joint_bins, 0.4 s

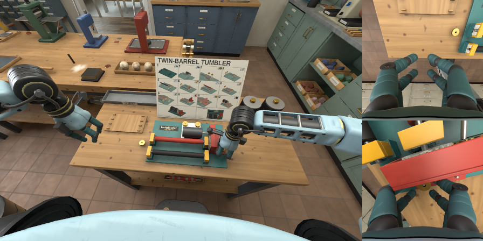R joints 81 51 -104 121 -106 75 -92, 375 -160 36, 0 -1 -100, 96 -26 0, 28, tips 19 -22 131, 19 22 131, -19 22 131, -19 -22 131. L joints 73 95 -70 134 -87 91 -50, 331 343 174, 0 0 -100, 1 -100 0, 18, tips 18 17 131, 19 -17 131, -19 -17 131, -19 18 131. Torso joints 771. Base. Camera 128 9 581, 58 4 -81, 8 -100 0

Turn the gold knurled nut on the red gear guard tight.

128 123 132 111 135 128 114 62 128 128 128 128 128 128 128 128 128 128 128 128 127 127 127 126 128 128 126 41 128 128 128 128 128 128 128 128 128 128 128 128 128 128 128 128
